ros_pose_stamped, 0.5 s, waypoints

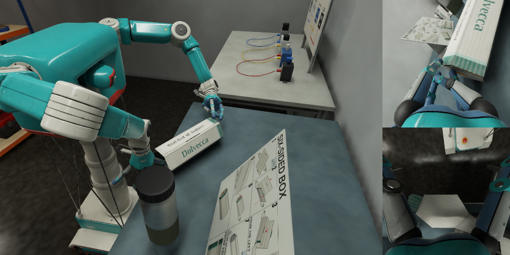R 325 -203 791, -4 -3 -100, 80 60 -5, 126, tips 0 -105 99, 104 0 100, 0 105 99, -104 0 100. L 544 62 895, 21 -97 -14, -97 -18 -16, 0, tips 0 -21 112, 18 0 130, 0 -24 130, -18 0 131. Base. Camera 606 -710 1430, -16 78 -60, 98 18 -2
right_pose: {position: {x: 0.3246, y: -0.2025, z: 0.7914}, orientation: {x: -0.448, y: -0.894, z: 0.022, w: 0.011}}
right_gripper: {position: 0.1261}
right_thumb: {thumb_x: 0.0000, thumb_y: -0.1050, thumb_z: 0.0989}
right_index: {index_x: 0.1040, index_y: 0.0000, index_z: 0.1002}
right_middle: {middle_x: 0.0000, middle_y: 0.1047, middle_z: 0.0994}
right_ring: {ring_x: -0.1040, ring_y: 0.0000, ring_z: 0.1002}
left_pose: {position: {x: 0.5445, y: 0.0617, z: 0.8955}, orientation: {x: 0.547, y: -0.521, z: 0.541, w: 0.371}}
left_gripper: {position: 0.0000}
left_thumb: {thumb_x: 0.0000, thumb_y: -0.0211, thumb_z: 0.1118}
left_index: {index_x: 0.0179, index_y: 0.0000, index_z: 0.1302}
left_middle: {middle_x: 0.0000, middle_y: -0.0243, middle_z: 0.1301}
left_ring: {ring_x: -0.0178, ring_y: 0.0000, ring_z: 0.1307}
base: {forward: 0.0000, left: 0.0000, turn_left: 0.000}

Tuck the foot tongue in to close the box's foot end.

right_pose: {position: {x: 0.3227, y: -0.2036, z: 0.7878}, orientation: {x: -0.448, y: -0.893, z: 0.037, w: 0.019}}
right_thumb: {thumb_x: 0.0000, thumb_y: -0.1060, thumb_z: 0.0981}
right_index: {index_x: 0.1058, index_y: 0.0000, index_z: 0.0984}
right_middle: {middle_x: 0.0000, middle_y: 0.1032, middle_z: 0.1015}
right_ring: {ring_x: -0.1056, ring_y: 0.0000, ring_z: 0.0984}
left_pose: {position: {x: 0.5545, y: 0.0733, z: 0.8981}, orientation: {x: 0.546, y: -0.520, z: 0.540, w: 0.373}}
left_thumb: {thumb_x: 0.0000, thumb_y: -0.0232, thumb_z: 0.1098}
left_index: {index_x: 0.0180, index_y: 0.0000, index_z: 0.1302}
left_middle: {middle_x: 0.0000, middle_y: -0.0210, middle_z: 0.1305}
left_ring: {ring_x: -0.0186, ring_y: 0.0000, ring_z: 0.1309}
base: {forward: 0.0006, left: 0.0000, turn_left: -0.001}
